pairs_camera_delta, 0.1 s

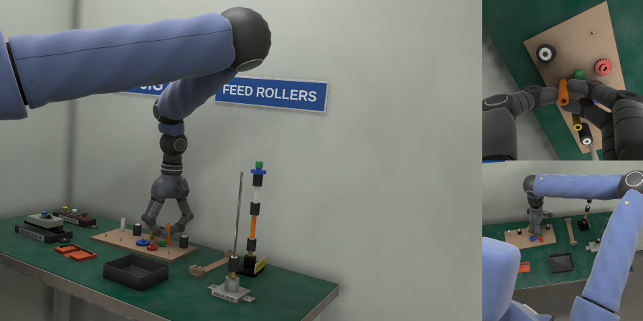R -212 211 1334, -9 99 14, -80 1 -60, 5, tips 0 -16 159, 15 15 160, -15 8 160. Camera 441, 9 -99 -13

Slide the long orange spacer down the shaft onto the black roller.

position x=+0 y=+0 z=+0 grip=-5 thumb thumb_x=+0 thumb_y=+4 thumb_z=-2 index index_x=+0 index_y=-4 index_z=-1 middle middle_x=+0 middle_y=+1 middle_z=-1
